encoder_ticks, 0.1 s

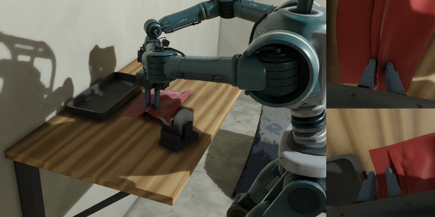R joints 94 32 -111 70 -80 73 -54, 565 -226 52, -1 0 -100, -100 1 1, 21. L joints 82 -3 -97 61 86 -81 -25, 495 -67 28, 0 0 -100, -100 1 0, 21. Torso joints 419. Base. Camera -41 1168 683, 33 -83 -45, -92 -38 2
3112,2417,786,2848,1135,2883,1439,21,2978,2014,947,2747,3025,1128,1761,21,419,0,0,2048

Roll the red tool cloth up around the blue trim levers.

3112,2417,786,2849,1135,2883,1439,21,2990,2004,962,2694,3033,1113,1714,21,419,0,0,2048
